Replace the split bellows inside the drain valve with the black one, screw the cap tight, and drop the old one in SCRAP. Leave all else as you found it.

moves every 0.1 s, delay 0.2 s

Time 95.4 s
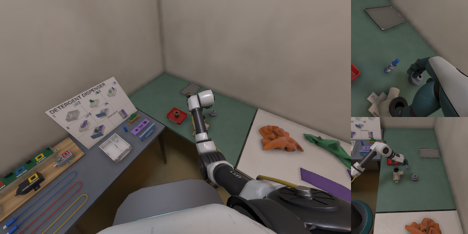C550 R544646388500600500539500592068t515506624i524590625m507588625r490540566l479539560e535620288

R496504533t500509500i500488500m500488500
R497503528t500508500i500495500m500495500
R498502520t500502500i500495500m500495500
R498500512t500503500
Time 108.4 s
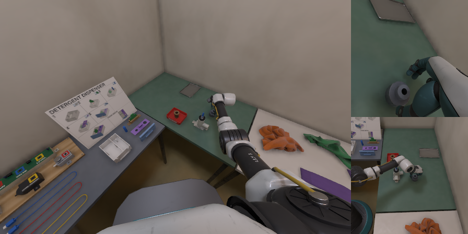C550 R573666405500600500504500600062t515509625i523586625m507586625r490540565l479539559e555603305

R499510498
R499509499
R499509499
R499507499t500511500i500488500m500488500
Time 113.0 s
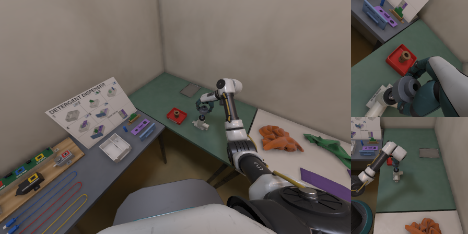C550 R544637378500600500410500543049t515515624i524578625m507578625r490543556l478542550e563611295

hold
R499498499500499500500
R499501498500497500500
R500505498500494500500
R500511497500490500500
R501515498500486500500
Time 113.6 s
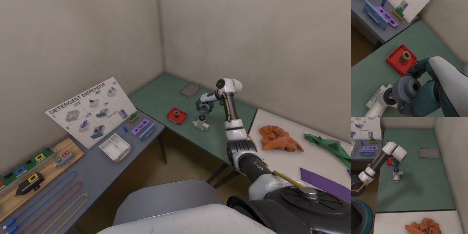C550 R544637378500600500409500541049t515515624i524578625m507578625r490543556l478542550e563611295

R500518498500483500500
R500517499501483500500
R499517498501484500500
R500515498500485500500
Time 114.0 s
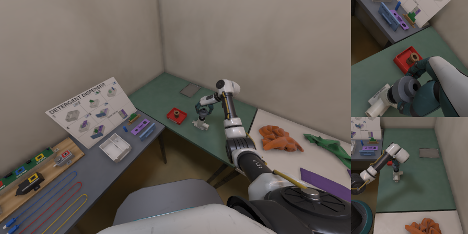C550 R545643378500600500403500525049t515515624i524578625m507578625r490543556l478542550e562609298

R499513499500487499500
R500510500500490499500
R499509499500491500500
R500508498500493500500
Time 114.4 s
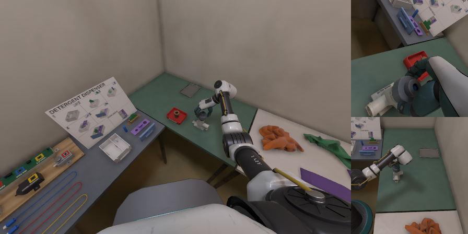C550 R545651378500600500400500502049t515515624i524578625m507578625r490543556l478542550e557605303

R499505499500494500500
R499503499500496500500
hold
hold
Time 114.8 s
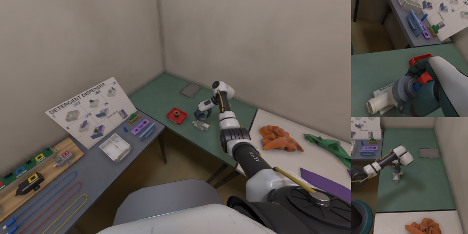C550 R545654378500600500400500493049t516515625i524578625m507578625r490543556l478542550e556602306

hold
R499501499500506500500
R498501500500514499500
R498501500500529499500
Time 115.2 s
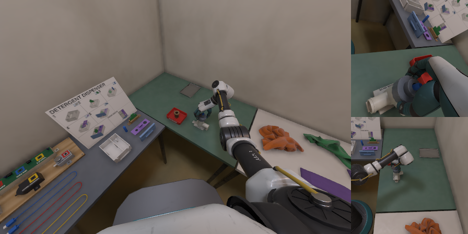C550 R545654378500600500400500494049t516515625i524578625m507578625r490543556l478542550e556602306

R499501499500542500500
R499501499501552500500
R499501499501557500500
R498501499501559500500
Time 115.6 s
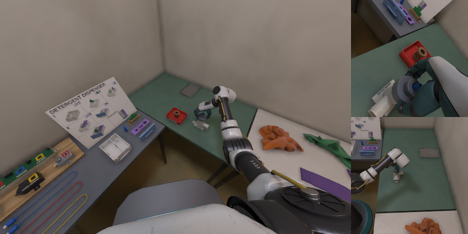C550 R545654379501600500410501543049t516514625i524578625m507578625r490543556l478542550e560614293

R498500499500559501500
R498500500500560500500
R499500500500560500500
R499500499501560499500
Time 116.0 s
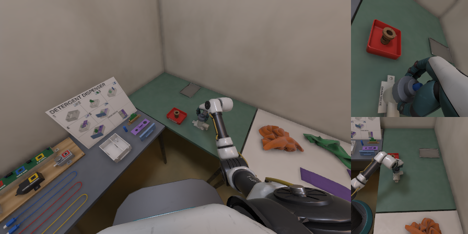C550 R545654379500600499458501591049t515514624i524577625m507578625r490543556l478542550e556623282

R499500499501559499500
R499500499500559499500
R499500499500560500500
R498500499500560500500
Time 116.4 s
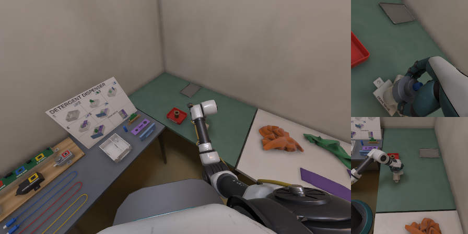C550 R545654378500600500537500593049t514514624i524577625m507578625r490543556l478542550e539626278

R498500499500560499500
R498499499500559499500
R498499499500558499500i498490499m499489497
R498499499501545500500t502511499i499495500m500495499
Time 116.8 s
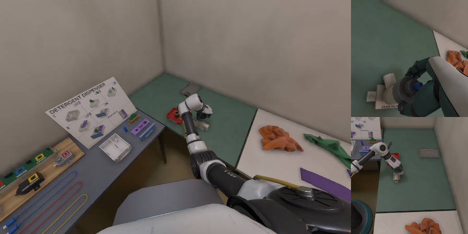C550 R545655378500600500596500528049t513514624i524577625m507578625r490543556l478542550e526616292

R498499499501525500500t500499500i501500500m501500500
Rt500497500i500502500m501502500
R499499498500502500500t501495500i500504500m500503500
Rt501492500i499507500m500506500r500498502l500499502
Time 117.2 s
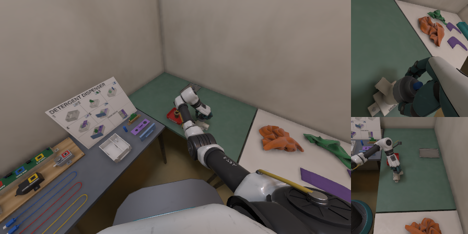C550 R545655378501600500599499488052t513513624i525580626m507581625r490543556l478542550e524607301

Rt501494500i499507500m499506500r500499504l500499503
R499498499t501497500i500504500m500504500r500497505l501498506
R499498499500496500500t501500500i500501500m500501500r500499506l501499503
R499498499500477500500
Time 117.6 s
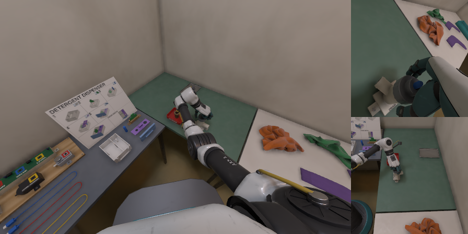C550 R545655378500600500599499488066t514507624i524587626m506587625r490541559l478541554e524606301

R499499499500458501500r500500504l500500502
R500499498500446500500r500500502
R500498498501442500500r500500502
R500498498501440500500l500500502
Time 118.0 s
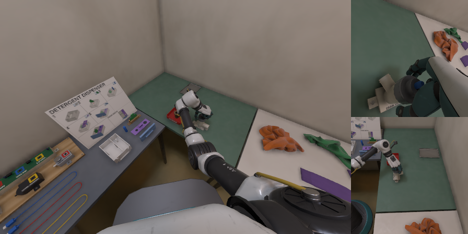C550 R545655378499600499597501525065t514507624i524587626m507587625r490540564l478540556e525613294

R500498499500440500500r500500501
R500498500500440499500r500500501
R499498500501439500500
R499498499501440501500l501499501
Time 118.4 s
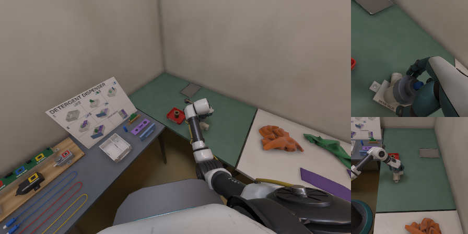C550 R545655378500600499548501588065t514507624i524587626m507587625r490540566l478540559e533624280

R499498499500441501500
R499499499499441500500
R499498500499441500500
R500498500499442501500
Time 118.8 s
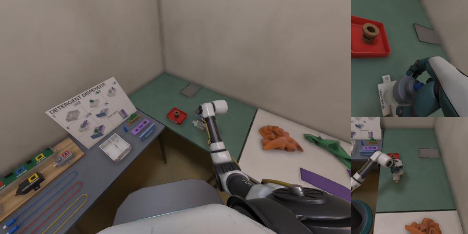C550 R544655378501600500459501591065t515507624i524587626m507587625r490540566l479539560e554624280

R500498499499442501500
R500498499500445502500
R499497499499450501500
R500497499500456501500t500506500i500495500m500494500
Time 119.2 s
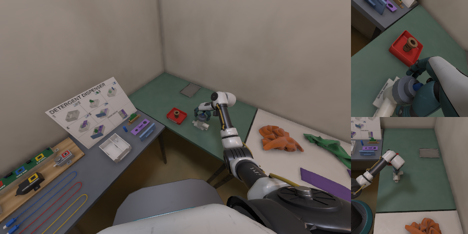C550 R544655378501600500410501544065t515507624i524587626m507587625r490540566l479539560e560616290

R498496498500470501500t500512500i500489500m500488500
R499497498500485500500i500489500
R499498498500497500500t501503500i500500499m499500500
R499498498500502500500t501509499i499500500m499500499r500500498l500501498
